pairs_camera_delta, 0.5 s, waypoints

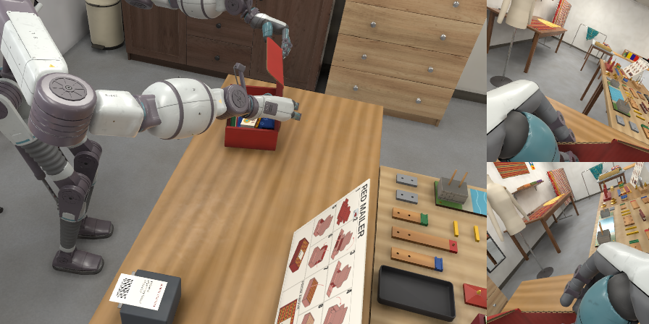R 116 -167 1449, 18 -8 98, 96 24 -16, 25, tips 22 36 154, 30 81 155, 6 81 155. L 131 -395 1726, 14 97 -20, -97 10 -22, 0, tips 22 -47 153, 30 -64 155, 6 -68 155. Base. Camera 1050, 8 -74 -66

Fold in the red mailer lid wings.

R: position x=+5 y=-2 z=+23 rotation rx=+0.0 ry=+0.4 rz=+0.2 grip=-19 thumb thumb_x=+0 thumb_y=+9 thumb_z=+0 index index_x=+0 index_y=-11 index_z=+0 middle middle_x=+0 middle_y=-12 middle_z=+0 | L: position x=+1 y=+0 z=+0 rotation rx=+0.0 ry=-0.4 rz=-0.4 thumb thumb_x=+4 thumb_y=-17 thumb_z=-6 index index_x=-1 index_y=+11 index_z=-4 middle middle_x=+0 middle_y=+4 middle_z=-3 | base forward=+0 left=+0 turn_left=+0.0
